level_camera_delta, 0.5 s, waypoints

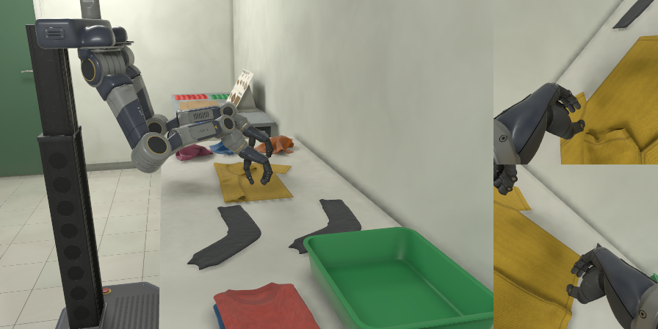R 31 517 1411, 4 100 -1, 99 -4 16, 23, tips 15 28 124, 21 66 125, 4 66 125, -13 66 122, -28 69 109. L 54 511 1665, 11 99 4, -99 10 13, 23, tips 15 -28 124, 21 -65 125, 4 -66 125, -13 -66 122, -28 -68 109. Base. Camera 1377, 0 31 95, 100 1 0

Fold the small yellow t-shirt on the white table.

R501501500t500499499i500500500m500501500r500500500l500500500 L501501500500500500499t500500500i500499500m500500500r500500500l500500500 B551500500
